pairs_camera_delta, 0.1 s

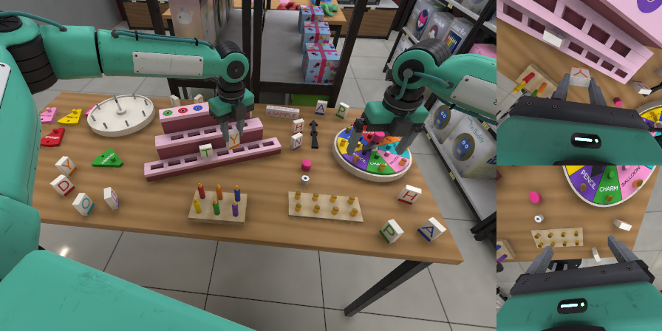R 308 -40 584, 1 67 74, 100 -2 1, 110. L -44 -91 693, -1 67 74, 83 -40 38, 37. Base. Camera 1391, 0 -67 -74

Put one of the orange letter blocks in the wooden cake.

R: position x=+0 y=+0 z=+0 | L: position x=+44 y=-17 z=+19 rotation rx=+0.5 ry=+4.8 rz=+5.4 grip=-9 | base forward=+0 left=+0 turn_left=+0.0
